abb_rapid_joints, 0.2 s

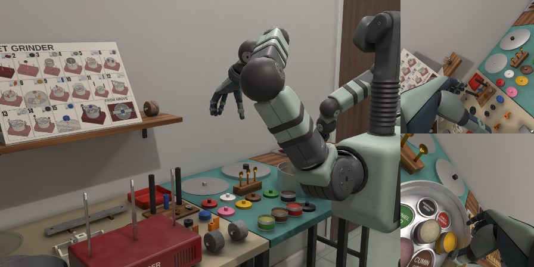R joints 147 34 38 132 70 14 8, 451 -285 115, 0 -23 -97, 95 -31 7, 42, tips 12 2 105, 12 77 105, 5 36 62, -8 34 56. L joints 170 40 64 107 84 -31 -28, 401 210 370, 0 0 -100, -100 0 0, 81, tips 13 10 103, 18 -89 104, 3 -89 105, -11 -90 102. Torso joints 628. Base. Camera -403 984 573, 75 -62 -23, -64 -77 -2
T_ROB_R: MoveAbsJ [146.6,34.3,37.6,132.1,70.1,14.4,7.5], vmax, fine, tool0;
T_ROB_R: g_MoveTo 42.2;
T_ROB_R: Set_thumb [12.3,2.0,104.7];
T_ROB_R: Set_index [12.2,77.3,105.3];
T_ROB_R: Set_middle [5.3,36.3,62.1];
T_ROB_R: Set_ring [-8.3,33.7,55.5];
T_ROB_L: MoveAbsJ [169.9,39.7,63.7,107.3,83.8,-31.2,-28.3], vmax, fine, tool0;
T_ROB_L: g_MoveTo 80.6;
T_ROB_L: Set_thumb [12.6,10.3,103.3];
T_ROB_L: Set_index [17.7,-89.0,104.3];
T_ROB_L: Set_middle [3.3,-89.5,105.3];
T_ROB_L: Set_ring [-10.6,-90.1,102.1];
Set_torso [628.5];
Set_base [0.0,0.0,0.0];

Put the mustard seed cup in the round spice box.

T_ROB_R: MoveAbsJ [146.7,21.1,39.4,131.3,69.5,5.1,27.5], vmax, fine, tool0;
T_ROB_R: g_MoveTo 42.4;
T_ROB_R: Set_thumb [12.4,1.6,104.6];
T_ROB_R: Set_index [12.3,77.5,105.2];
T_ROB_R: Set_middle [5.4,36.9,61.6];
T_ROB_R: Set_ring [-8.3,33.6,55.6];
T_ROB_L: MoveAbsJ [169.9,39.8,63.8,107.4,83.8,-31.3,-28.3], vmax, fine, tool0;
